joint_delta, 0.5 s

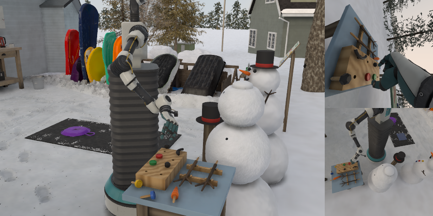R joints -45 57 85 -12 -60 86, 131 -698 858, -39 -46 -80, 60 -78 16, 32, tips 15 14 124, 15 79 125, 6 44 74, -10 40 66, -21 39 60. Torso joints 460. Base. Camera -36 -2144 1451, 9 95 -28, 100 -10 0

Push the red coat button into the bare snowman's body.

R493510478509531458500t500500500i500501500m500500500r500501500l500500500 B500500500
